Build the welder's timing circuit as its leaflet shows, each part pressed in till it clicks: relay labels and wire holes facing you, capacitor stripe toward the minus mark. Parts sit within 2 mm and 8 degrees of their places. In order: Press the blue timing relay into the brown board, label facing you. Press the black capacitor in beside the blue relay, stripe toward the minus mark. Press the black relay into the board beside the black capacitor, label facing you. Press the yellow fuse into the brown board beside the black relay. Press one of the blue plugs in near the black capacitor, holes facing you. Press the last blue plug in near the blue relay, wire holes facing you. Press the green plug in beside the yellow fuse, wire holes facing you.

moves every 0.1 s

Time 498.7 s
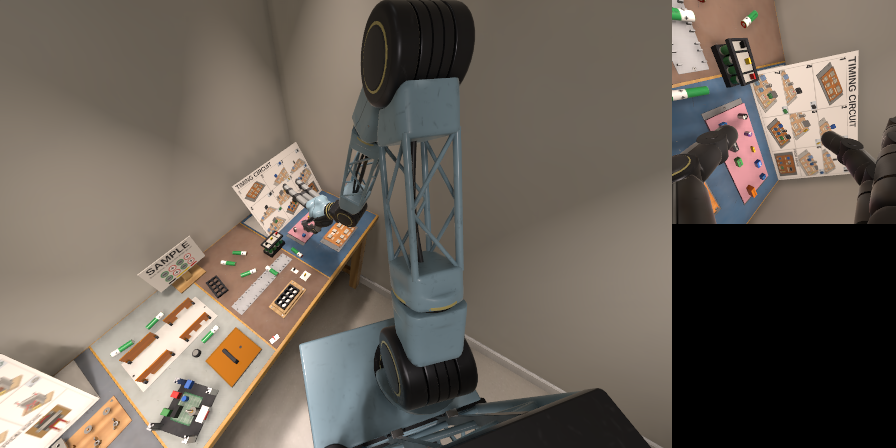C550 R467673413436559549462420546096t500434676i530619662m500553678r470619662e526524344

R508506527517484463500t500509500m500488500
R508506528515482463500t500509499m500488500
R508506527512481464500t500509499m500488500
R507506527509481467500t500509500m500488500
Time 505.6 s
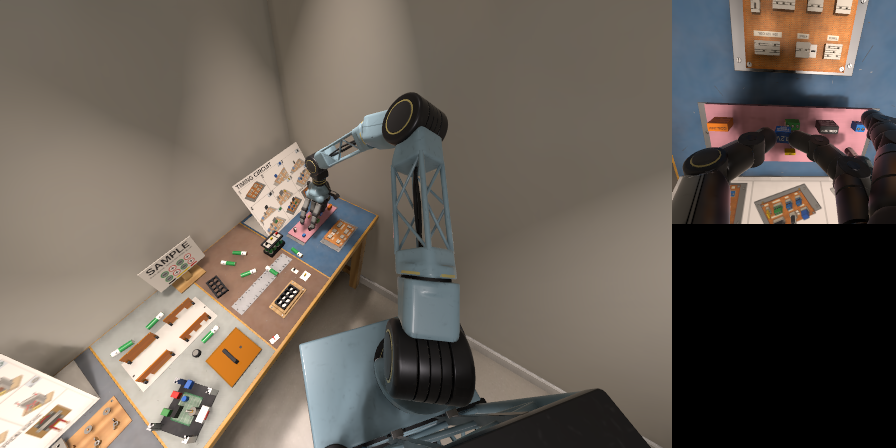C550 R483709446497600498445497417013t500479675i530596676m500515676r470598674e549568384

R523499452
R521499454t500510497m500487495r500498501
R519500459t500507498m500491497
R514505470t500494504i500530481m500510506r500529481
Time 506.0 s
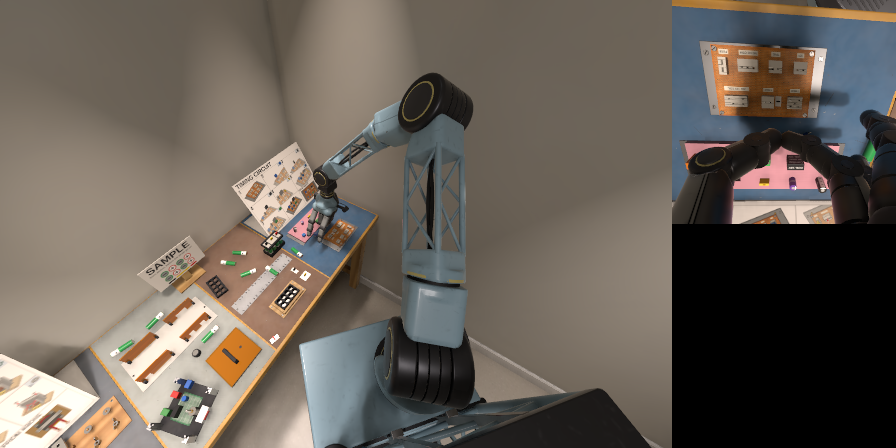C550 R492709427497600498445497417000t500486673i530595676m500505673r470595676e554556376

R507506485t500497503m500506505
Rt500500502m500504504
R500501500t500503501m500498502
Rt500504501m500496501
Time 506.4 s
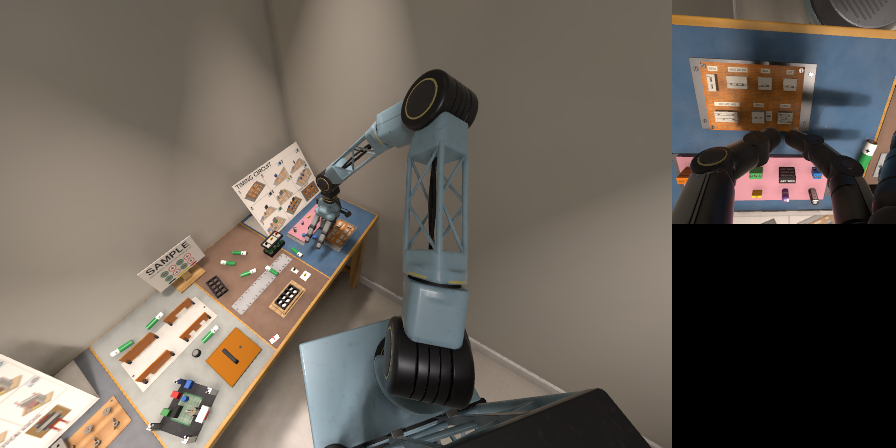C550 R494711423497600497445496417003t500485675i530624658m500511678r470624658e555555375

Rt500504500m500496500
R500500500500501500500t500499500m500503500
R499498500500505500500t500495500m500507500
R497496499500511500500t500492500m500511500
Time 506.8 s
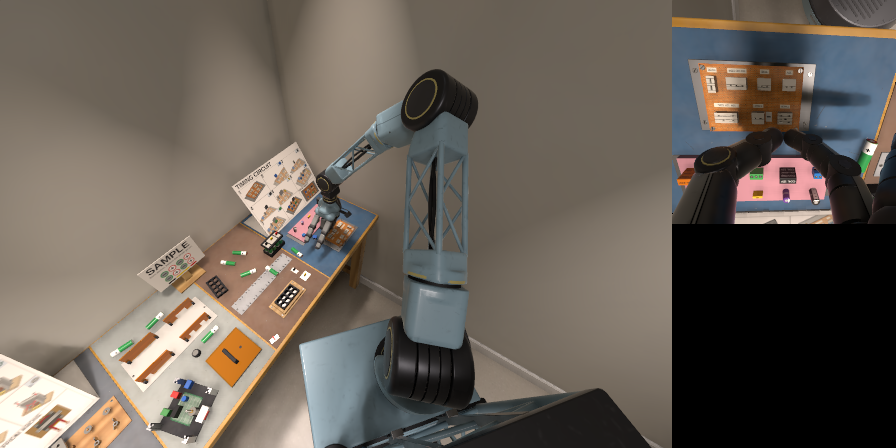C550 R493711423497600497442496418002t500486676i530625657m500511678r470624657e554555375

R495497499500522500500t500489500m500512500
R493499499500531499500t500490500m500510500
R491500499500538499500
R490500498500542499500
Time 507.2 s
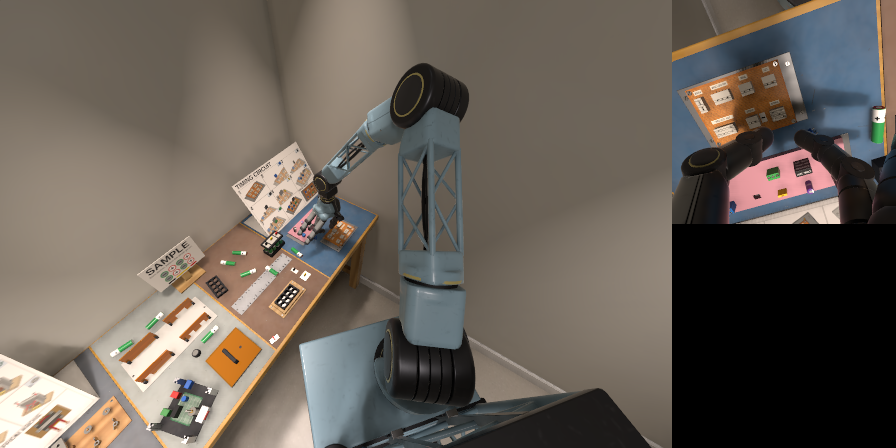C550 R491710423497600499415496448025t500475676i530625657m500523678r470624657e546551373

R490500497500544499500
R490499498500544499500
R490500498500544499500
R490500498500544500500
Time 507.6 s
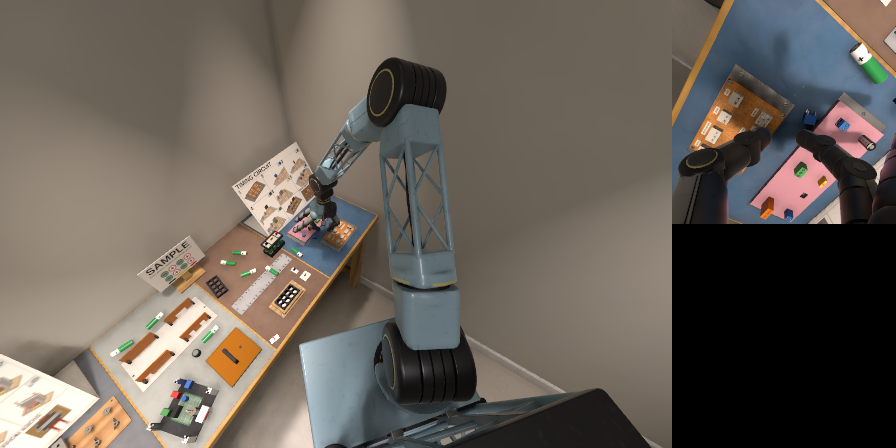C550 R487710422497600501400497509028t500473676i530625657m500524678r470624657e532547370

R490500498500544500500
R491500498499544499500
R490501498499544499500
R490500498500544499500
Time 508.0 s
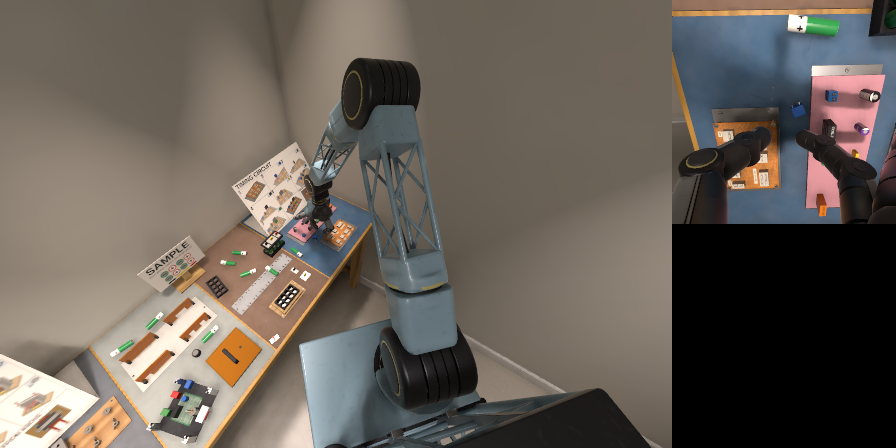C550 R483710421498600502426497567028t500473676i530625657m500524678r470624657e519545366

R490500498500543499500
R490500498500543499500
R491500499500541499500
R491500499500537500500
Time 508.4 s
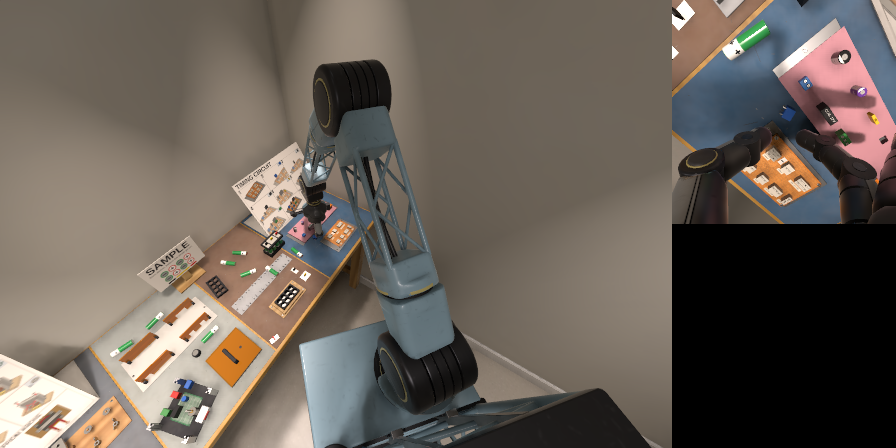C550 R479710421500600503479497598028t500473676i530625657m500524678r470624657e506545361

R493506499500528500500
R496513499500519500500
R498518499500510500500
R499519499
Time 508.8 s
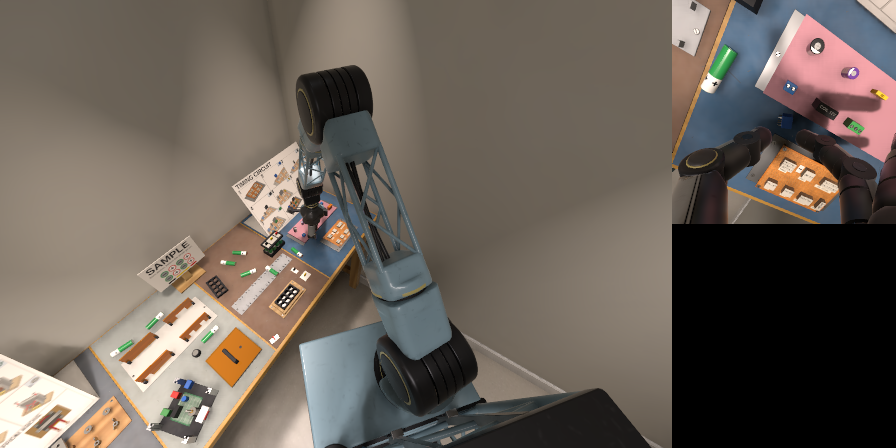C550 R476714420500600503510497599028t500473676i530625657m500524678r470624657e499548361

R501513500
hold
hold
hold
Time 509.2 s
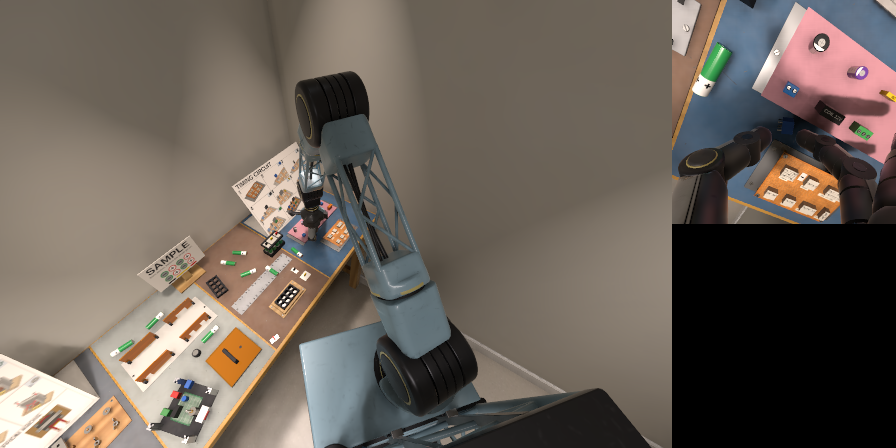C550 R476717421500600503510497599028t500473676i530625657m500524678r470624657e499550363

R499506501500500499500
R498512501501500499500
R498514501
R499511500
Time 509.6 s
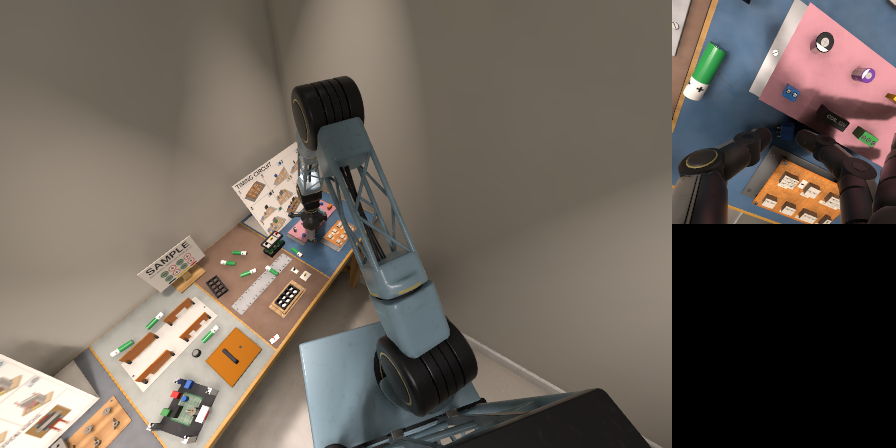C550 R476721421501600503510497599028t500473676i530625657m500524678r470624657e497553364

R501506500
R500503500
hold
hold
R499499500t500502500m500499500
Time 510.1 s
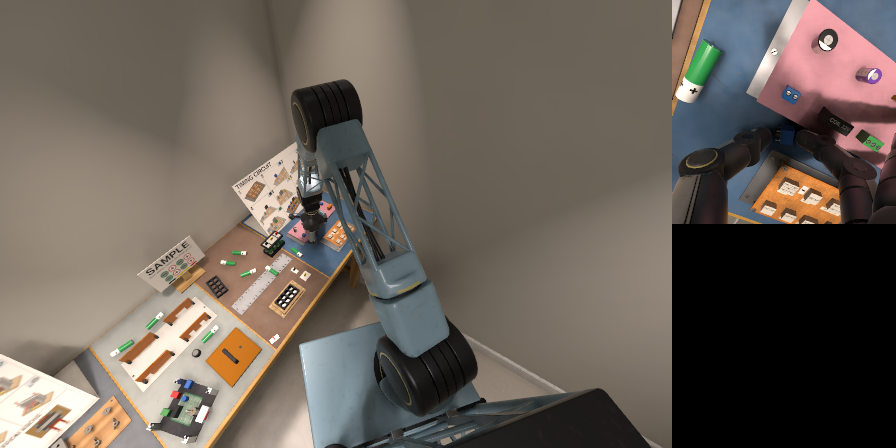C550 R476723421501600504510496599028t500473676i530625657m500524678r470624657e496554365

R498499500
hold
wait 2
Rt500504500m500496500
Rt500505500m500494500
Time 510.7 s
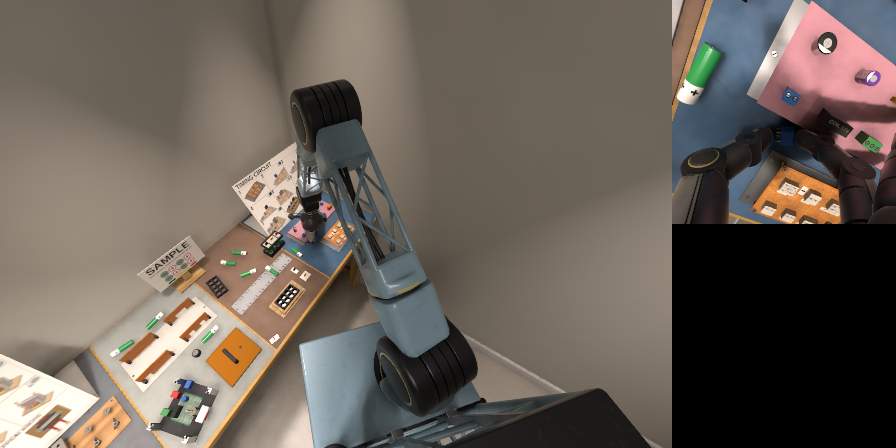C550 R475723421501600504510496599024t500476676i530625657m500523678r470624657e496554364

Rt500505500
Rt500505500m500494500
Rt500502499m500496498
Rt500504498i500498502m500492497r500496503
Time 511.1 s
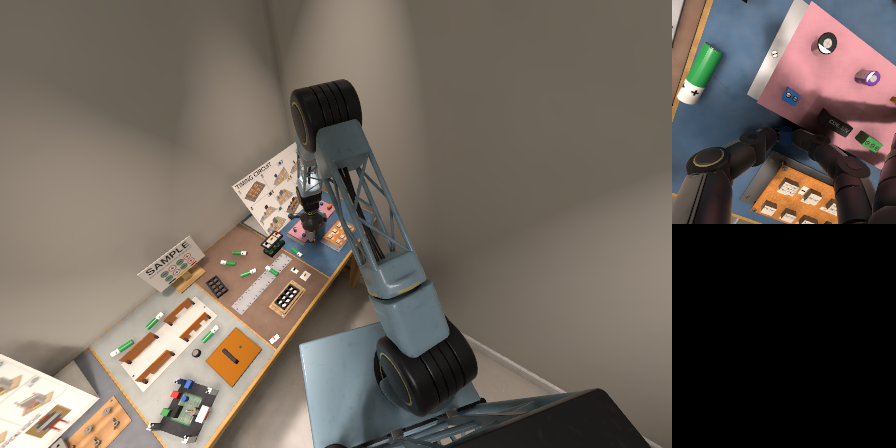C550 R475723421501600504510496599016t500479676i530625657m500519679r470624657e496554364

Rt500507497i500494505m500488495r500493506
Rt500508497i500491508r500493506
R500494500t500508497i500492507m500489496r500492506
R500483500i500492506r500492506
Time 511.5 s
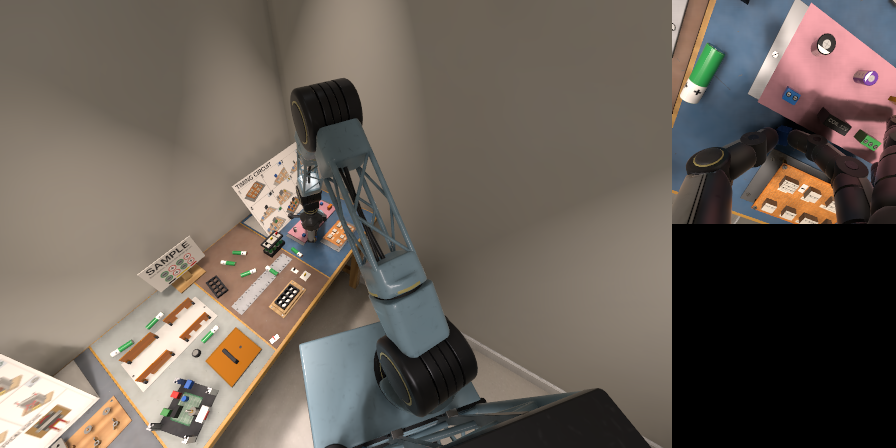C550 R475721421501600504510496599006t500483674i530616664m500512676r470615664e496553364

R501475496500499500500t500506498i500492505m500495498r500492506
R502475487500497500500t500501500i500497502m500499500r500492505
R504481472500494500500t500501500m500499500r500492505
R505490467500492500500t500498502i500518486m500504503r500515488
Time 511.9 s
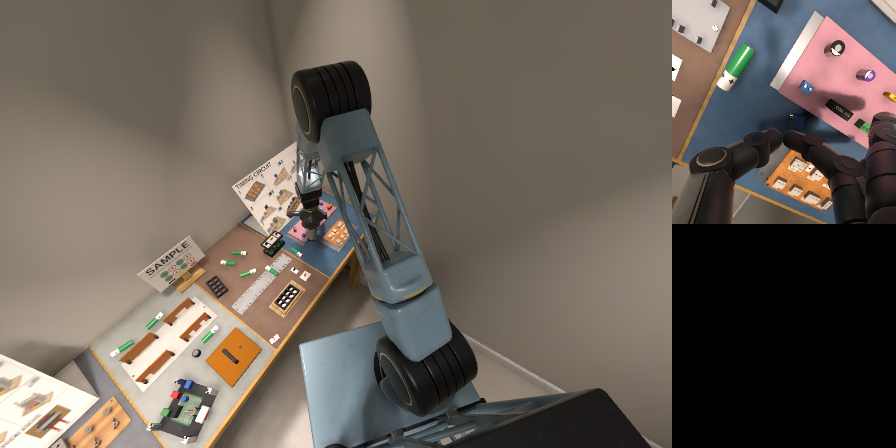C550 R476712413500600504504496600000t500486674i530607671m500508675r470606670e499545358

R504497478t500500502i500518486m500502503
R502500493m500501503
Rt500503501m500497501
Rt500504500m500496500
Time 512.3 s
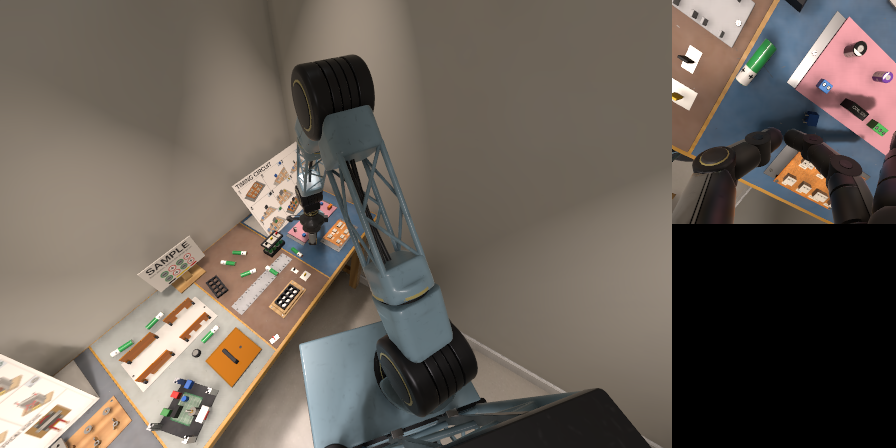C550 R477712410500600504501496600000t500486676i530624658m500509678r470624657e499542355

Rt500500501m500502500
R500501504500501500500t500495500m500507500
R499502510499503500500t500491500m500510500
R498504517498505500500t500489500m500511500
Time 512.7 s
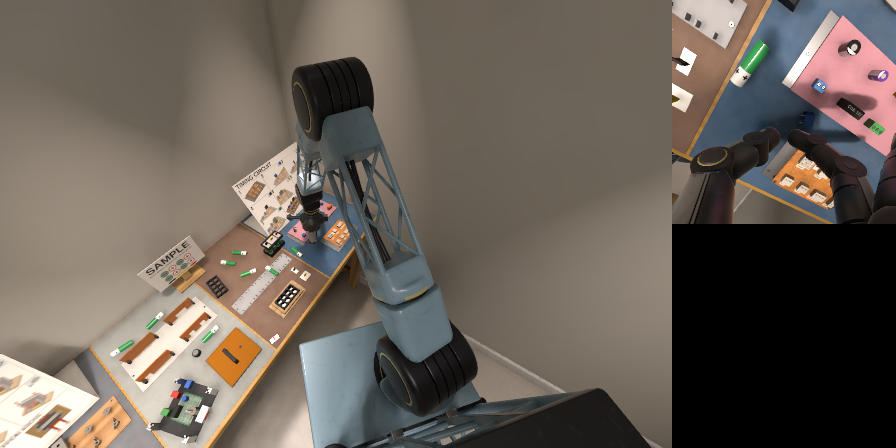C550 R477712413500600503504497600011t500482676i530625657m500516678r470624657e499543356

R498507521498506500500t500490500m500510500
R498510519498505500500
R499511515498504501500
R499511509
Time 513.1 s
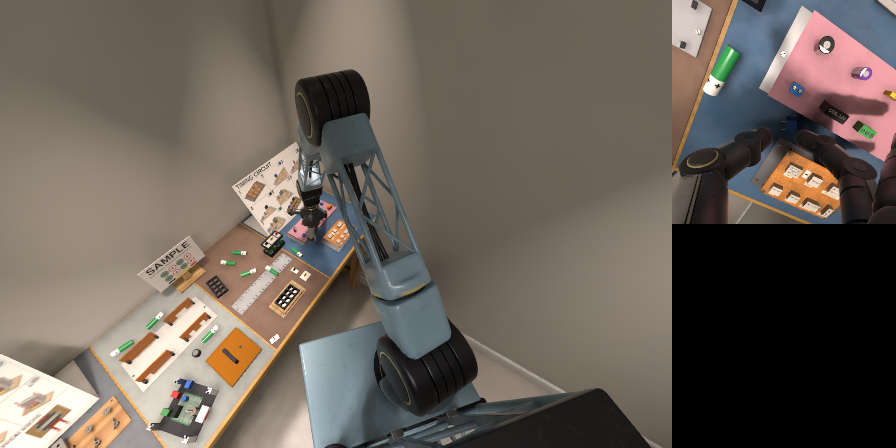C550 R476716420500600500511500599027t500474676i530625657m500524678r470624657e499549362

R500508505500501500500
R499504501
R500501500
hold
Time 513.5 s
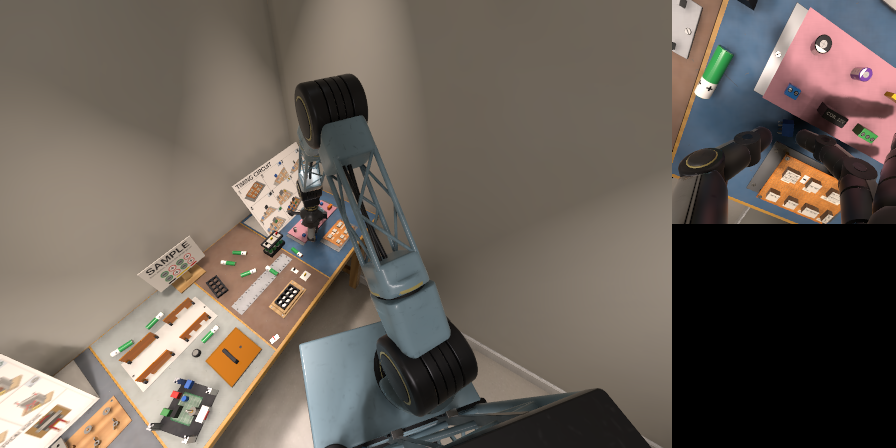C550 R476718420500600500511500599027t500474676i530625657m500524678r470624657e498551363

hold
hold
R500501500
R500504500501501500500
R499506501
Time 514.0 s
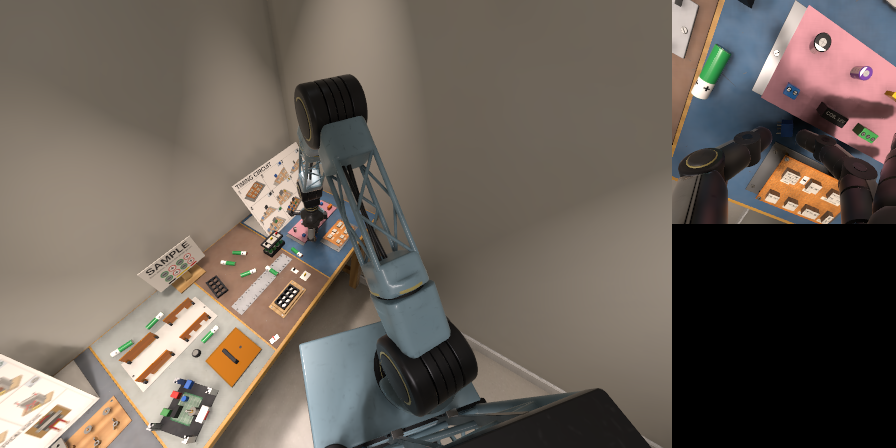C550 R476719420500600501512499599027t500474676i530625657m500524678r470624657e498552364

R499506500
R499506501
R500506500
R500506500
